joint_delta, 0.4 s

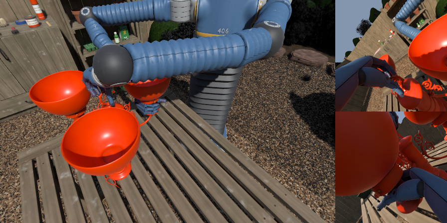R joints 91 81 -123 130 113 37 47, 584 -281 157, 41 91 -1, 91 -41 0, 25, tips 15 7 146, 22 50 141, 6 43 138, -11 55 137. L joints 96 -15 -82 42 135 -76 -71, 717 -423 296, -15 -22 -96, 53 80 -27, 44, tips 15 -12 144, 23 -71 142, 6 -72 142, -10 -72 137. Torso joints 326. Camera 1110 -133 651, -70 -14 -70, -17 99 -3

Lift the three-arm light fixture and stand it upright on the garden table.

R496498499498494508507485t499520501i497481492m500498499r500498500 L494500501500495501498499t499499500i500502500m500502500r500502500
